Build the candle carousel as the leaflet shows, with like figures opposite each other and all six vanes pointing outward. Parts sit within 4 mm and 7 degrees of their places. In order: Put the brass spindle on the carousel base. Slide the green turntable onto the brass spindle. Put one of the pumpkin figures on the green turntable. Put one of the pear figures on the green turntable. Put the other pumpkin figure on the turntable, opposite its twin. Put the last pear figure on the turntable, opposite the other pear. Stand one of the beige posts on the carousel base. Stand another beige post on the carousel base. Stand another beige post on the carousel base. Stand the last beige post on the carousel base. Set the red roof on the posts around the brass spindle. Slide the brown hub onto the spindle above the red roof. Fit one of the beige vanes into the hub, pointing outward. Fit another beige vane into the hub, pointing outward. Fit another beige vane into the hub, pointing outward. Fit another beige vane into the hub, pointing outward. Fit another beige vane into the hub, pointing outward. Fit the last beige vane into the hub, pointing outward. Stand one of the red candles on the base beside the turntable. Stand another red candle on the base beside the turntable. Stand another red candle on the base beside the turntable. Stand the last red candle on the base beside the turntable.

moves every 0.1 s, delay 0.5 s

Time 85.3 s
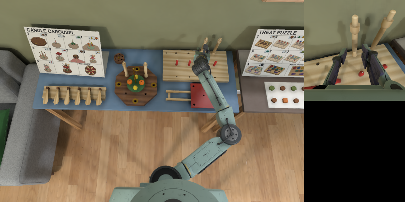C570 R573778430523557579596500472041e585745295

R503508511e495500506
R505512516e492503511
R506512517
R505511515
R504509513501500500468
R502505508
R501503504
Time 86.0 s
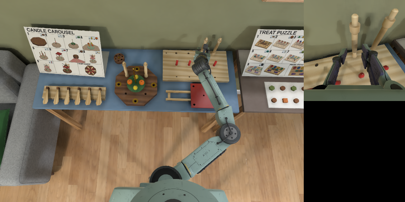C570 R573780433523558579596500472041e583746298

R501501502
hold
hold
hold
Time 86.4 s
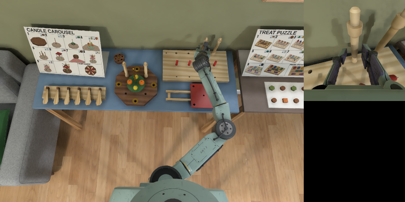C570 R575785439523557579596500472038e580749302

R500496500
R499491500500500500493
R499485500
R498481498
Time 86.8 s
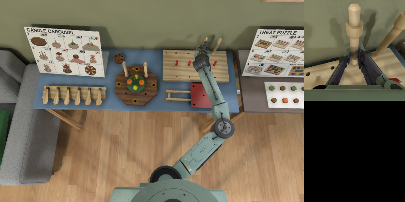C570 R576785439523557579596500472017e580749302

R490476492
R480473484
R467470476499499500500
R458466469499498500500e507474486
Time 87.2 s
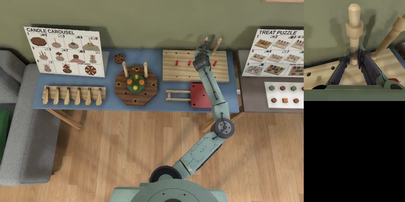C570 R576783439523557579596500472016e580748302

R452467465499498500500e506473485
R448469462500497500500e505475485
R447476461499496500500
R445480460499495500500
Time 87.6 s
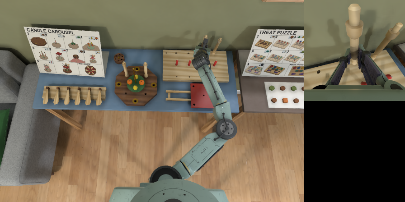C570 R570773435523557579596500472016e582741299

R443484459499495501500
R441488458499495501500
R442492459499495500500e494484501
R442495460500495500500e491484505
